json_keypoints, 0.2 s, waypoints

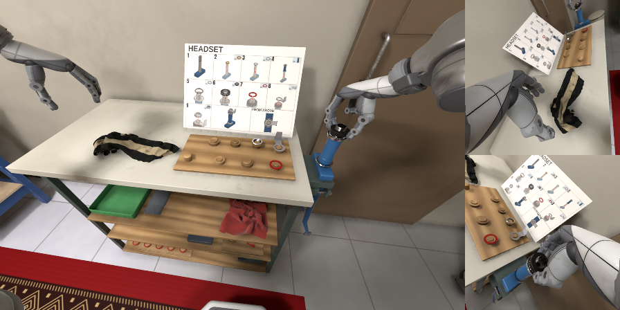R 546 -239 136, 0 0 -100, 89 46 0, 38, tips 14 22 134, 26 77 136, 7 76 136, -11 47 60. L 555 481 177, 0 0 -100, -64 77 0, 81, tips 11 -2 134, 25 -100 136, 7 -100 135, -11 -100 131. Base. Head 5 42. Camera 137 7 391, 74 7 -67, 9 -100 0
{"right": {"points": [545.4, -238.6, 256.1, 519.5, -252.0, 136.1, 571.5, -225.3, 136.1], "thumb": [13.8, 21.6, 133.9], "index": [25.6, 76.5, 135.5], "middle": [7.2, 75.9, 135.5], "ring": [-10.7, 46.5, 60.0]}, "left": {"points": [554.5, 480.0, 297.2, 522.3, 519.4, 177.3, 587.2, 441.6, 177.0], "thumb": [10.7, -2.5, 133.6], "index": [24.9, -100.0, 135.6], "middle": [6.8, -100.1, 135.4], "ring": [-11.5, -100.4, 131.2]}, "base": [0.0, 0.0, 0.000], "head": [0.088, 0.732]}

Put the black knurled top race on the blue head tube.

{"right": {"points": [544.9, -237.4, 254.3, 523.2, -239.4, 134.4, 566.6, -235.5, 134.3], "thumb": [13.8, 54.0, 123.9], "index": [23.6, 60.2, 131.4], "middle": [6.8, 62.5, 131.2], "ring": [-10.7, 45.7, 60.6]}, "left": {"points": [554.2, 480.3, 297.1, 522.1, 519.5, 177.1, 586.9, 441.7, 177.0], "thumb": [10.8, -1.5, 133.7], "index": [24.7, -99.8, 135.2], "middle": [6.8, -100.3, 135.4], "ring": [-11.5, -100.5, 131.2]}, "base": [0.1, -0.1, 0.000]}
